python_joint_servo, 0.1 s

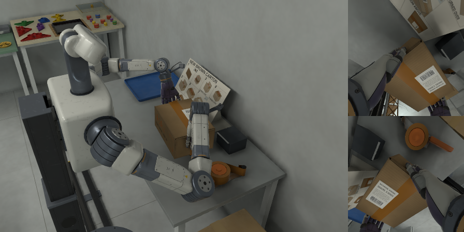R joints 50 22 -53 104 62 -87 157, 515 43 225, 10 89 -45, 4 -45 -89, 30, tips 56 104 74, 27 144 97, 4 154 101, -18 145 97, -41 125 82. L joints 55 59 -57 99 -85 77 -63, 529 214 227, -2 -90 -44, -11 -43 90, 30, tips 55 -103 75, 26 -144 96, 4 -153 102, -18 -145 98, -40 -122 86. Torso joints 743. Base. Camera -88 -981 1154, 36 72 -59, 90 -44 0
right.servo_j([0.875, 0.386, -0.933, 1.813, 1.088, -1.527, 2.734])
right.gripper.move(0.030)
right.move_thumb(0.056, 0.104, 0.074)
right.move_index(0.027, 0.144, 0.097)
right.move_middle(0.004, 0.154, 0.101)
right.move_ring(-0.018, 0.145, 0.097)
right.move_little(-0.041, 0.125, 0.082)
left.servo_j([0.960, 1.030, -0.995, 1.725, -1.491, 1.342, -1.098])
left.gripper.move(0.030)
left.move_thumb(0.055, -0.103, 0.075)
left.move_index(0.026, -0.144, 0.096)
left.move_middle(0.004, -0.153, 0.102)
left.move_ring(-0.018, -0.145, 0.098)
left.move_little(-0.040, -0.122, 0.086)
torso.move(0.743)
base.move(0.000, 0.000, 0.000)

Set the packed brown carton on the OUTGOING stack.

right.servo_j([0.864, 0.382, -0.925, 1.824, 1.088, -1.497, 2.734])
right.gripper.move(0.015)
right.move_thumb(0.055, 0.104, 0.075)
right.move_index(0.027, 0.139, 0.102)
right.move_middle(0.005, 0.146, 0.110)
right.move_ring(-0.017, 0.137, 0.105)
right.move_little(-0.040, 0.125, 0.082)
left.servo_j([0.950, 1.030, -0.987, 1.734, -1.466, 1.325, -1.107])
left.gripper.move(0.015)
left.move_thumb(0.058, -0.102, 0.076)
left.move_index(0.026, -0.138, 0.102)
left.move_middle(0.004, -0.145, 0.110)
left.move_ring(-0.018, -0.143, 0.100)
base.move(-0.001, -0.006, -0.007)
